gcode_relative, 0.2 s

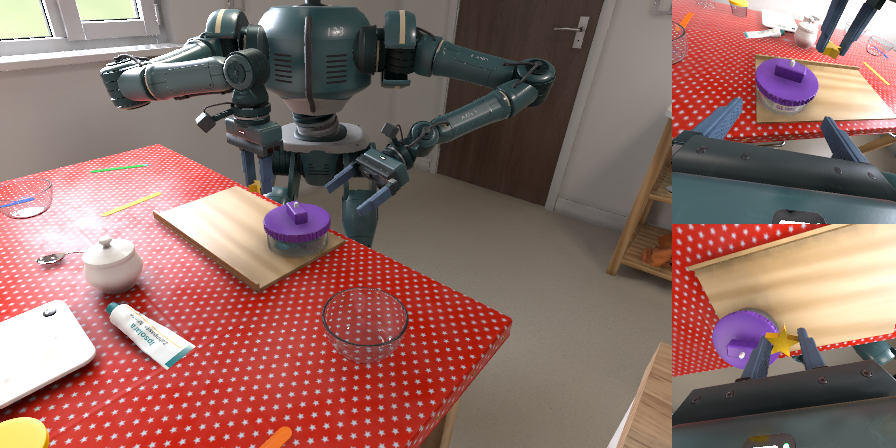R 450 -66 870, 0 0 -100, -64 -77 0, 38. L 417 104 830, 52 -74 -43, -82 -58 0, 110. Base. Camera 1167 128 1196, -87 -5 -50, -6 100 0

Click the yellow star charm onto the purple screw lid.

T1 G91 G1 X5.3 Y45.0 Z1.6 A0.0 B0.0 C0.0 S0.1
